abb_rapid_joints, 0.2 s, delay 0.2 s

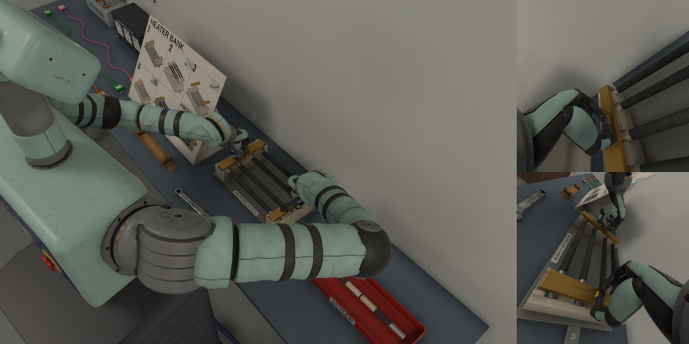R joints 61 54 -89 95 80 -28 9, 454 -139 62, -1 0 -100, 54 84 -1, 3, tips 14 27 91, 15 48 91, 6 36 56. L joints 41 26 -58 92 41 -98 107, 485 91 59, 0 1 -100, -98 -20 0, 3, tips 15 -27 89, 15 -49 91, 5 -37 56. Torso joints 392. Base. Camera -108 -540 1011, 46 44 -77, 68 -74 -1
T_ROB_R: MoveAbsJ [61.3,53.6,-89.3,94.9,79.6,-27.9,8.9], vmax, fine, tool0;
T_ROB_R: g_MoveTo 2.9;
T_ROB_R: Set_thumb [14.1,26.6,90.6];
T_ROB_R: Set_index [15.3,47.7,91.3];
T_ROB_R: Set_middle [5.8,36.5,55.6];
T_ROB_L: MoveAbsJ [40.9,26.3,-58.0,92.3,41.1,-97.5,106.6], vmax, fine, tool0;
T_ROB_L: g_MoveTo 3.0;
T_ROB_L: Set_thumb [14.7,-27.4,89.5];
T_ROB_L: Set_index [15.2,-49.4,91.4];
T_ROB_L: Set_middle [5.5,-36.6,55.5];
Set_torso [391.7];
Set_base [0.0,0.0,0.0];

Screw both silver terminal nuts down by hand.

T_ROB_R: MoveAbsJ [44.4,49.2,-69.5,105.4,43.5,-63.6,77.3], vmax, fine, tool0;
T_ROB_R: g_MoveTo 0.0;
T_ROB_R: Set_thumb [15.7,35.8,86.2];
T_ROB_R: Set_index [16.5,40.3,87.1];
T_ROB_R: Set_middle [5.8,37.0,53.9];
T_ROB_L: MoveAbsJ [46.6,38.1,-65.7,93.7,47.8,-63.0,65.8], vmax, fine, tool0;
T_ROB_L: g_MoveTo 0.0;
T_ROB_L: Set_thumb [14.8,-31.6,88.5];
T_ROB_L: Set_index [16.2,-44.3,89.3];
T_ROB_L: Set_middle [5.5,-37.1,53.4];
Set_base [0.0,0.1,0.0];
